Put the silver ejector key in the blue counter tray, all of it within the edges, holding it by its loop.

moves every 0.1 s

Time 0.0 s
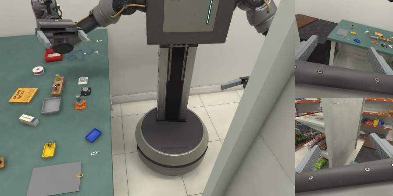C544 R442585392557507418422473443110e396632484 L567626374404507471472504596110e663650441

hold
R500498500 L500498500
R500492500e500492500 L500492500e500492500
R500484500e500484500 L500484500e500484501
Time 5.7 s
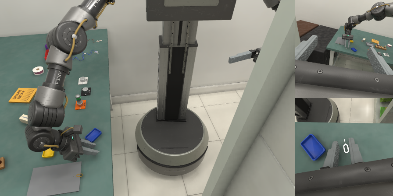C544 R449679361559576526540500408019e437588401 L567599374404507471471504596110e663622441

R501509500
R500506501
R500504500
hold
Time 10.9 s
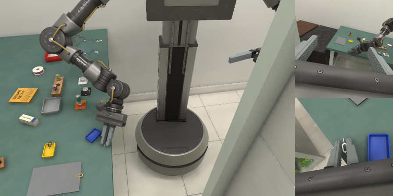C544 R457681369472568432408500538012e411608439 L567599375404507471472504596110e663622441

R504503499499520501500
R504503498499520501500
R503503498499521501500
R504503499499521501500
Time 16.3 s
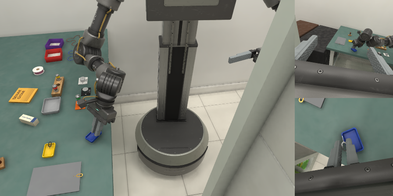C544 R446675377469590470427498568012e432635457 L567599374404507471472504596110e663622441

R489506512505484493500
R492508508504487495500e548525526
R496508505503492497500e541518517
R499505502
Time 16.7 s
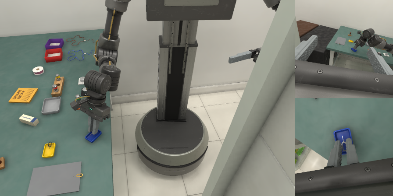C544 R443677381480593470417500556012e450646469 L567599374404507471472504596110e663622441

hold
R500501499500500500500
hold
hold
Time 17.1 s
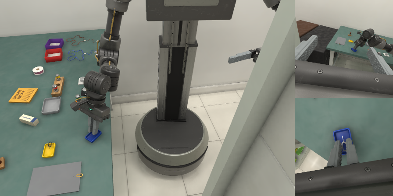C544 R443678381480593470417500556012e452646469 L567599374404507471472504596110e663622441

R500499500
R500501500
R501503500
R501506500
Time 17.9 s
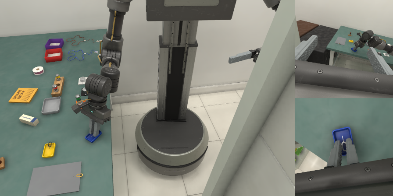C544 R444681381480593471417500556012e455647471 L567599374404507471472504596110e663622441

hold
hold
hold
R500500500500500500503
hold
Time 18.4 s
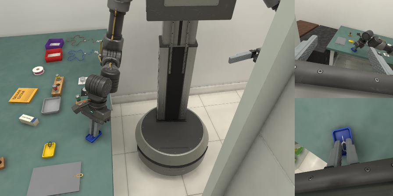C544 R444681381480593470417500556013e455648471 L567599374404507471472504596110e663622441

R500500500500500500497
R500500500500500500497
hold
hold
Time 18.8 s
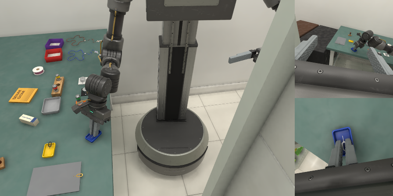C544 R444681381480593470417500556011e455648471 L567599374404507471472504596110e663622441

R500497500
R500493500
R500487501498500501500e491498504
R501480502494500504500e479495510
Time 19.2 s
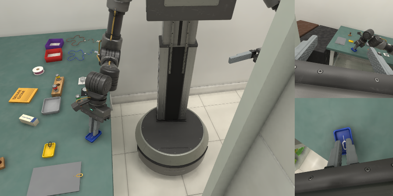C544 R444678381479593469417500556011e454647471 L567599374404507471472504596110e663622441

R502473504489500507500
R505469507485500509500
R509471510485499509540
R511478513487499508540
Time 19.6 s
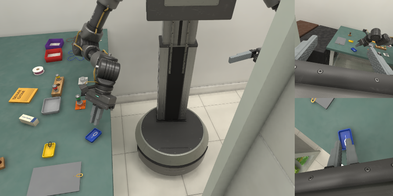C544 R447666384467581452417500556014e426635474 L567599375404507471472504596110e663622441

R511483513490499506540e429433462
R508488514492500505539e456446464
R505493510e482472481
Re495492495
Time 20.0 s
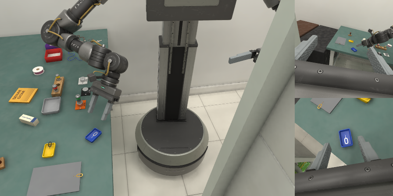C544 R449661388462574444417500556060e404612460 L567599374404507471472504596110e663622441

hold
hold
R500500499500500500500
hold
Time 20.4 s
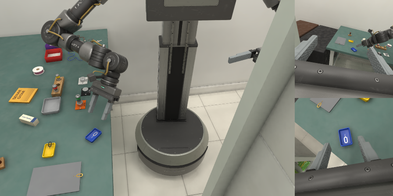C544 R449662388463575445417500556060e405613461 L567599374404507471472504596110e663622441

hold
hold
hold
hold
hold
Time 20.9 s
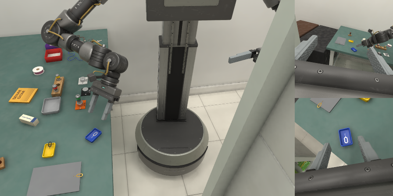C544 R449662388463574445417500556060e405613461 L567599374404507471472504596110e663622441

hold
hold
hold
hold
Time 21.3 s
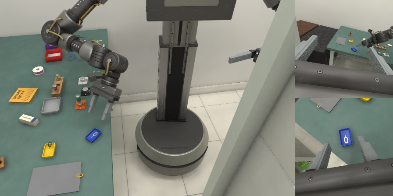C544 R449662388463574445417500556060e405613461 L567599374404507471471504596110e663622441

hold
hold
hold
hold
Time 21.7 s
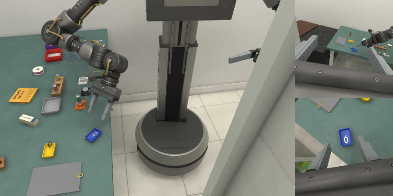C544 R449662388463574445417500556060e405613461 L567599374404507471471504596110e663622441

done
